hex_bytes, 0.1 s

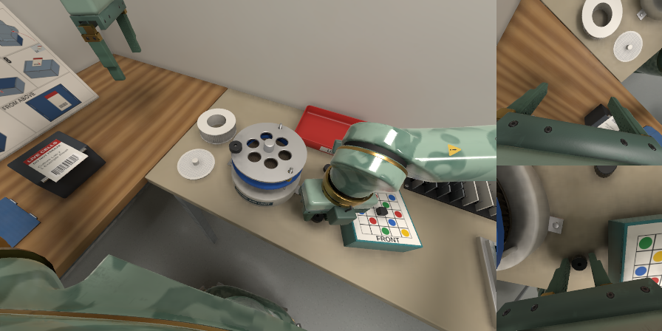R 151 389 135, 0 100 0, 100 0 2, 35. L -268 201 421, 0 100 0, 6 0 -100, 110. Base. Head 17 56. Camera 407, 0 83 56, 100 0 0

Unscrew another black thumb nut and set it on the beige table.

800800800800800800A99800800800800800800000800800800800800
